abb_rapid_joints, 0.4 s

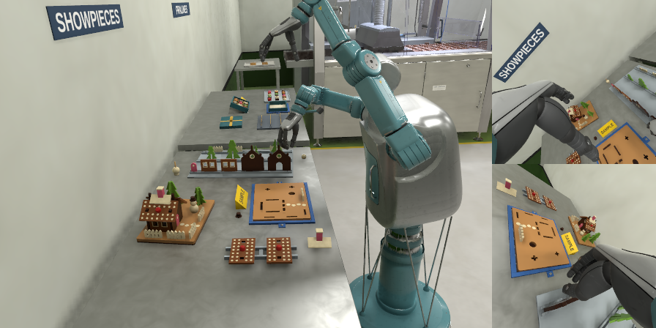R joints 108 53 -75 129 79 -72 41, 463 -125 148, 3 2 -100, 78 62 3, 15, tips 15 32 125, 21 62 126, 4 61 126. L joints 159 -19 -49 8 57 -109 26, 496 9 525, 6 0 -100, -100 0 -6, 96, tips 15 12 123, 21 -106 124, 4 -106 125. Torso joints 203. Base. Camera 531 1386 711, 7 -92 -39, -100 -5 -6
T_ROB_R: MoveAbsJ [107.5,52.9,-75.3,129.3,79.0,-72.4,40.9], vmax, fine, tool0;
T_ROB_R: g_MoveTo 14.6;
T_ROB_R: Set_thumb [14.8,31.9,124.8];
T_ROB_R: Set_index [20.7,61.6,125.6];
T_ROB_R: Set_middle [4.3,61.4,125.8];
T_ROB_L: MoveAbsJ [159.1,-18.9,-49.5,8.0,56.7,-109.3,26.4], vmax, fine, tool0;
T_ROB_L: g_MoveTo 96.0;
T_ROB_L: Set_thumb [15.2,12.0,123.1];
T_ROB_L: Set_index [21.2,-105.7,124.2];
T_ROB_L: Set_middle [4.1,-106.2,125.3];
Set_torso [203.0];
Set_base [0.0,0.0,0.0];

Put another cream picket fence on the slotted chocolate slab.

T_ROB_R: MoveAbsJ [101.8,67.1,-69.6,115.6,102.2,-69.8,-6.8], vmax, fine, tool0;
T_ROB_R: g_MoveTo 14.8;
T_ROB_R: Set_thumb [15.0,31.2,124.8];
T_ROB_R: Set_middle [4.3,62.0,125.8];
T_ROB_L: MoveAbsJ [158.9,-18.7,-49.5,8.3,56.7,-109.4,26.6], vmax, fine, tool0;
Set_base [0.1,0.1,0.0];
